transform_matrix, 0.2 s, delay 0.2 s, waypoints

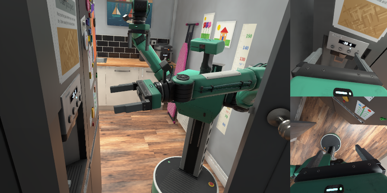R 401 -300 466, 0 0 -100, 0 -100 0, 110. L 849 -28 372, 77 -63 -12, -63 -77 10, 110. Camera 1175 293 565, -77 -52 -37, -58 81 7
right matrix: 1.000 -0.001 -0.002 0.401 0.000 -1.000 0.003 -0.300 -0.002 -0.003 -1.000 0.466; gripper: 0.110
left matrix: 0.152 -0.626 0.765 0.849 0.003 -0.774 -0.633 -0.028 0.988 0.098 -0.116 0.372; gripper: 0.110

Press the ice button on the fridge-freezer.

right matrix: 1.000 -0.001 -0.001 0.402 -0.001 -1.000 0.002 -0.300 -0.001 -0.002 -1.000 0.466
left matrix: 0.152 -0.629 0.763 0.849 -0.001 -0.772 -0.636 -0.026 0.988 0.096 -0.118 0.374
